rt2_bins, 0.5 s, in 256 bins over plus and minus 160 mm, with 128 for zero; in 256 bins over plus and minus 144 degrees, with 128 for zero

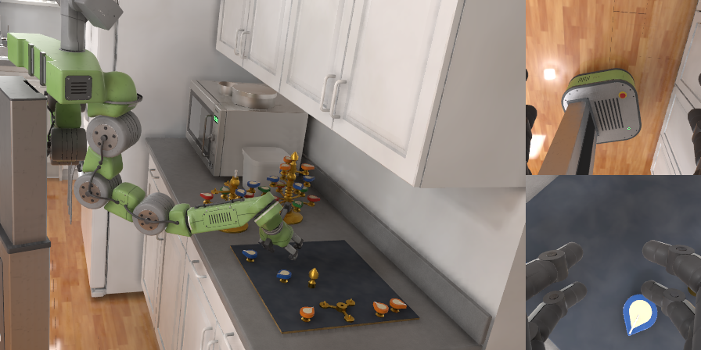R 530 -424 99, 62 31 -72, 45 -89 0, 45, tips 18 -31 146, 18 31 147, -18 31 146, -18 -31 147. L 164 532 35, 0 0 -100, 98 -21 0, 126, tips 18 74 147, 18 -74 147, -18 -74 147, -18 74 147. Base. Camera -496 -1610 893, 57 74 -35, 81 -57 13

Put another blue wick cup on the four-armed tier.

0 125 106 112 129 127 126 163 128 128 128 128 128 128 128 128 128 128 128 128 128 128 128 128 128 128 0 128 128 128 128 128 128 128 128 128 128 128 128 128 128 128
